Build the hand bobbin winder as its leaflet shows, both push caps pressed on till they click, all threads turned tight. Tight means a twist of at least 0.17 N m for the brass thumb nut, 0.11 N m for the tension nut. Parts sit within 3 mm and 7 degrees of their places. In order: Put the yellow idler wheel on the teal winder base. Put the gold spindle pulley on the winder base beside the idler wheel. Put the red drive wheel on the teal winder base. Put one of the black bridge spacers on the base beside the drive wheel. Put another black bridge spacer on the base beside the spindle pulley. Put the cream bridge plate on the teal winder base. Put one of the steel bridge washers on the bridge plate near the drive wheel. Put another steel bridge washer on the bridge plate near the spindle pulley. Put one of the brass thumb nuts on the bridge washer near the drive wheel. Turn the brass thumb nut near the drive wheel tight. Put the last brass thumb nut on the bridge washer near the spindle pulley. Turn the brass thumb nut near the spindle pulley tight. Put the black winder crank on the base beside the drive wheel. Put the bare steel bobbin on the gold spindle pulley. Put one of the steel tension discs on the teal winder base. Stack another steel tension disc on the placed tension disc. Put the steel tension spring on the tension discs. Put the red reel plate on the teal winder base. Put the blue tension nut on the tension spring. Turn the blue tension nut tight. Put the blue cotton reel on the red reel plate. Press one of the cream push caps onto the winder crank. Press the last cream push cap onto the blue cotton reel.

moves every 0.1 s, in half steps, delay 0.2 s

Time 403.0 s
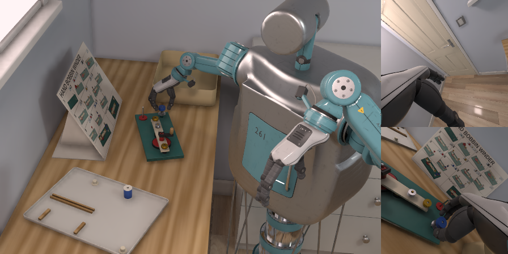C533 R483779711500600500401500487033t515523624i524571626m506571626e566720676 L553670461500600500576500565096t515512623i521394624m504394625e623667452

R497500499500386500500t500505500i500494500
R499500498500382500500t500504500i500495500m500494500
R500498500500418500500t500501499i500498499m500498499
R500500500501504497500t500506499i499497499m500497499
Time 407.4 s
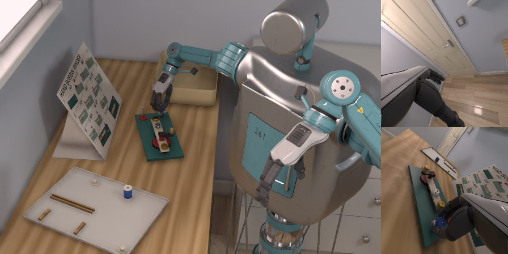C533 R483780711500600500430500429022t515528624i524564625m507565625e544715685 L553670461500600500576500565096t515512623i521394624m504394625e623667452

R502498499501602502500t502512497m499492498
R502498499501594502500e560524460
R502498499501590502500i499493498
R499498498501592502500e518550451
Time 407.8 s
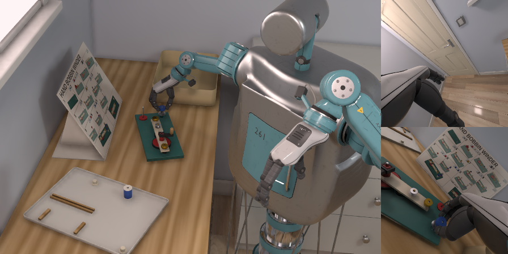C533 R483780711501600500400501505021t515529624i524565625m506565626e567721675 L553670461500600500576500566096t515512623i521394624m504394625e623667452

R499496498501598502500
R500496500500608500500
R500496500500614500500
R500496500503618501500
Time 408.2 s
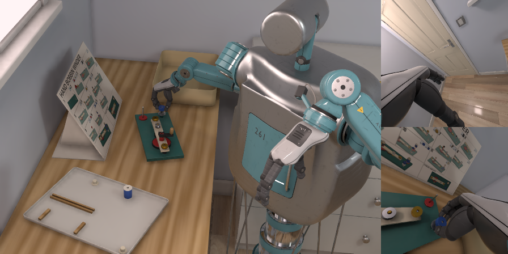C533 R483780711500600499427501569021t515529624i524564625m506565626e567733664 L553669461500600500576500565096t515512623i521394624m504394625e622667452

R500496500502620499500
R500494500502620499500
R498494501502620499500e366530461
R498494501502618499500
